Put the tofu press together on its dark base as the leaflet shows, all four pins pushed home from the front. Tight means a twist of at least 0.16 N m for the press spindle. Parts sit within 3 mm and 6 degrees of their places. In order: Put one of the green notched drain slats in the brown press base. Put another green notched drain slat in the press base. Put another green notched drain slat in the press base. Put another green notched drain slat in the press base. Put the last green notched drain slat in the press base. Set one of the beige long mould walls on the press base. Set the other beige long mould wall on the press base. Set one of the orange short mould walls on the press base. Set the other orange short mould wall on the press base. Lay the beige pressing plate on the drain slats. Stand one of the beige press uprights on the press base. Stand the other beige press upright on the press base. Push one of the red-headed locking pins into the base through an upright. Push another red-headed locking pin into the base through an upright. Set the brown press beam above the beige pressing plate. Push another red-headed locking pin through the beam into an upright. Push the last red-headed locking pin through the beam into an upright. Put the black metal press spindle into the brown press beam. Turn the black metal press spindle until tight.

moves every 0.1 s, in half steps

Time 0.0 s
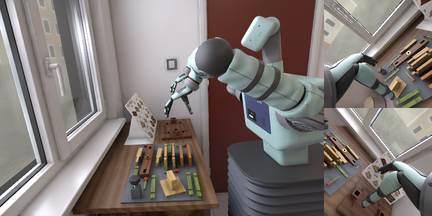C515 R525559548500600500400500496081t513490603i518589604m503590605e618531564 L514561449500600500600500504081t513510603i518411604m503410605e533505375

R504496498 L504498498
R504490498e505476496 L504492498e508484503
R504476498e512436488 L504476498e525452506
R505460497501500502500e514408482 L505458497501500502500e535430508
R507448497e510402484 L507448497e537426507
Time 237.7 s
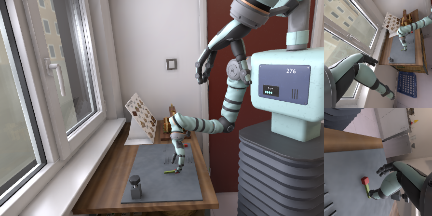C515 R507626455463593501526512404053t509513604i518578606m503579605e580598503 L532515355500600500571500430081t513510603i518411604m503410605e612493315

hold
R501498502
hold
R501498502
hold
R500498503
R499500506
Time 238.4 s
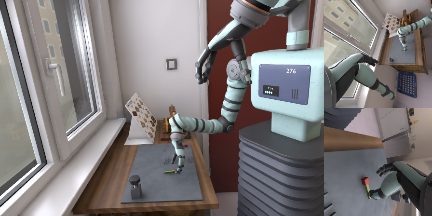C515 R507627456463593501526511404053t509513604i518578606m503579605e579598503 L532515355500600500571500430081t513510603i518411604m503410605e612493315

hold
hold
hold
Rt512505501i500491500m500489500
Ri500487501m500491501
Rt511504500i500487500m499489499
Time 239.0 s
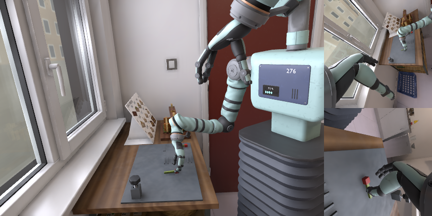C515 R507627456463593501526511404040t519516605i518568606m503570606e580598503 L532515355500600500571500430081t513510603i518411604m503410605e612493315

Rt506502499i500490499m500488497
Rt503501500i500494499m501488497
Rm501488496
Rm501489496
Rm500489495
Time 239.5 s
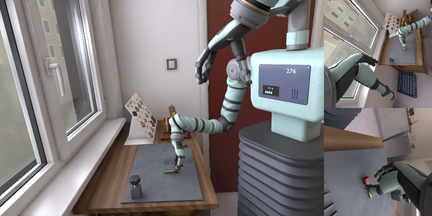C515 R507627456463593501526511404026t523518605i518560605m504552600e580598503 L532515355500600500571500430081t513510603i518411604m503410605e612493315

Rm500490494
Rm500490494
Rm500491493
Rm500491493
R503500500m501495496
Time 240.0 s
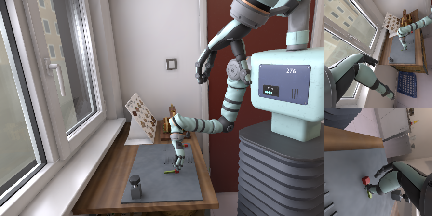C515 R507627456463593501526511404018t523518605i518560605m504537590e580598503 L532515355500600500571500430081t513510603i518411604m503410605e612493315

R503512500501502502500m501496496
R503524500501502504500m500496496e509500505
R503522500499502506500m500496496e508498514
R502516503m500496496e504498512
R502510503m500496495e501500507
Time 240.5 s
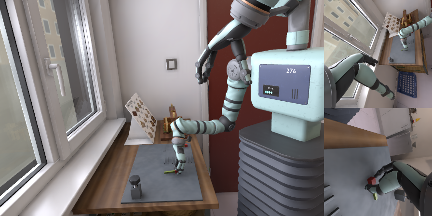C515 R507633456460592502524513404015t523518605i518560605m505531584e582598505 L532515355500600500571500430081t513510603i518411604m503410605e612493315

Rm500497495e500500503
Rm500497495
R500498500501500502500m500497495
Rm500497495
Rm500497495
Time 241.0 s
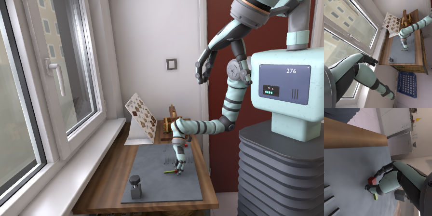C515 R507633456460592502524513404013t523518605i518560605m505527576e582598506 L532515355500600500571500430081t513510603i518411604m503410605e612493315

hold
R501496502m500499497
R501494502m500500498
hold
Rm500501498
hold
R503496500m500501498
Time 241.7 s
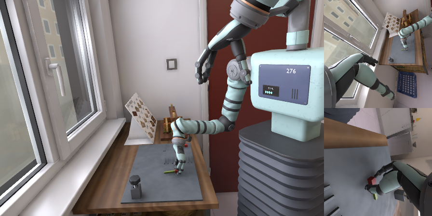C515 R507632456460591502524513404013t523518605i518560605m505526571e582598506 L532515355500600500571500430081t513510603i518411604m503410605e612493315

Rt500507500i500497500m500501498
Rt499510499i501495500
Rt499511499i501493499m500500498
Rt500511498i500493499m500500498
Rt500510498i500493498
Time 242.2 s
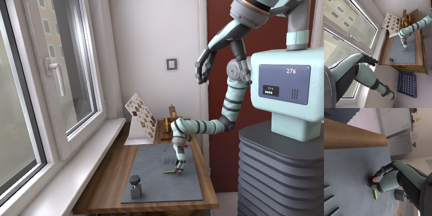C515 R507632456460592502524513404000t522529604i519554605m505527568e582598506 L532515355500600500571500430081t513510603i518411604m503410605e612493315

Rt501511497m500501498
Ri500494498
Rt501511496m500501498
Rt501510497i499493498
Ri499492498m500501498
